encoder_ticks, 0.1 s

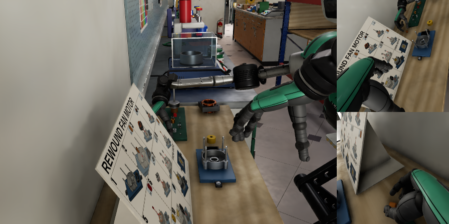R joints 75 32 -58 53 116 -72 -16, 615 -117 899, -44 55 -71, 78 62 0, 13, tips 15 27 124, 15 66 126, 6 43 74, -10 40 66, -21 39 60. L joints 128 91 -88 122 113 -79 -9, 400 282 1094, 1 -1 -100, -71 71 -1, 96, tips 15 12 123, 21 -106 124, 4 -106 125, -13 -107 122, -28 -104 102. Torso joints 210. Base. Camera 573 762 1363, 3 -92 -39, -100 -2 -3
2905,2415,1383,2649,3369,1228,1862,13,15,27,124,15,66,126,6,43,74,-10,40,66,-21,39,60,3501,3078,1049,3436,3334,1155,1944,96,15,12,123,21,-106,124,4,-106,125,-13,-107,122,-28,-104,102,210,0,0,2048

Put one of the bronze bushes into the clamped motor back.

2904,2403,1384,2626,3369,1221,1844,13,14,27,124,15,66,126,6,43,74,-10,40,66,-21,39,60,3500,3078,1049,3435,3334,1155,1944,96,15,12,123,21,-106,124,4,-106,125,-13,-107,122,-28,-104,102,210,0,0,2048
